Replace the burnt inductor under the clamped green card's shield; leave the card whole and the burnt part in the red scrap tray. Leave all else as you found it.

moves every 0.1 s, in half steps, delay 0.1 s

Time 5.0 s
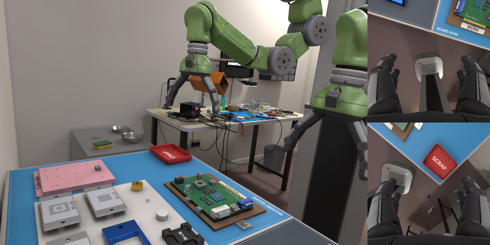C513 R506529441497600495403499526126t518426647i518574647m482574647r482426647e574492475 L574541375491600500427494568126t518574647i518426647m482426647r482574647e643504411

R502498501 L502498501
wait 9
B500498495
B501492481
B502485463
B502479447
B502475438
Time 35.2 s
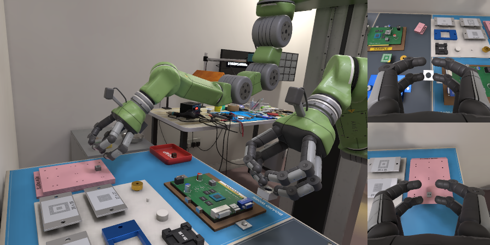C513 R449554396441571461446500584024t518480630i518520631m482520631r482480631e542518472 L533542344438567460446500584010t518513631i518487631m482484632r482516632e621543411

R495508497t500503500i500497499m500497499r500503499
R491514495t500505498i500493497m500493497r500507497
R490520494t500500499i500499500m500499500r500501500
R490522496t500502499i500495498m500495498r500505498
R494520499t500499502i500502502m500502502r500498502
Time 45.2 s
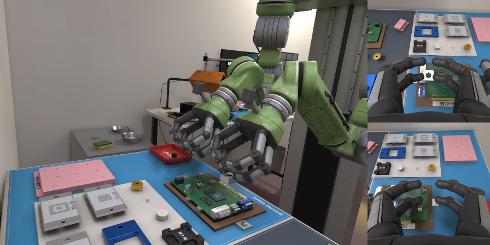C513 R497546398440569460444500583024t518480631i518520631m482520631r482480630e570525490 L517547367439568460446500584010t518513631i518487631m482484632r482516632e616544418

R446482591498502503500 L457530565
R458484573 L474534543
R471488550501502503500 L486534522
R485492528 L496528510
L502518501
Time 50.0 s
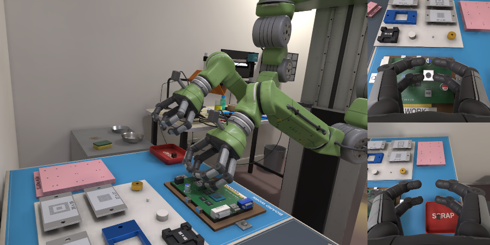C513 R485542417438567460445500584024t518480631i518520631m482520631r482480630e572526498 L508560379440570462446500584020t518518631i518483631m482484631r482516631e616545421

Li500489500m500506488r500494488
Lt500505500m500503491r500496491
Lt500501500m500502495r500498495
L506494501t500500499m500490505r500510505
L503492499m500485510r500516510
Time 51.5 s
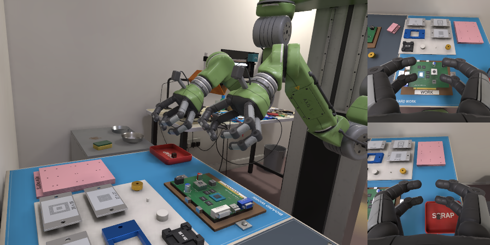C513 R485542417438567460445500584024t518480631i518520631m482520631r482480630e572526498 L518535379438567460445500584046t518531631i518469631m482470630r482531630e615542420

L502498501
hold
hold
hold
hold
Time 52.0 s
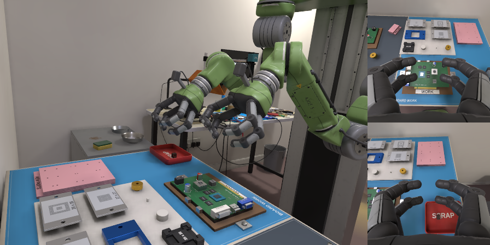C513 R485542417438567460445500584024t518480631i518520631m482520631r482480630e572526498 L518535378438567459445500584046t518531631i518469631m482470630r482531630e615542420

hold
hold
hold
hold
hold
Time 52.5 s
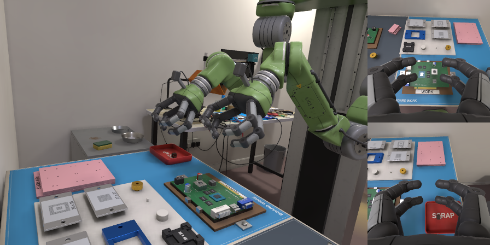C513 R485542417438567460445500584024t518480631i518520631m482520631r482480630e572526498 L518535378438567459445500584046t518531631i518469631m482470630r482531630e615542420

done
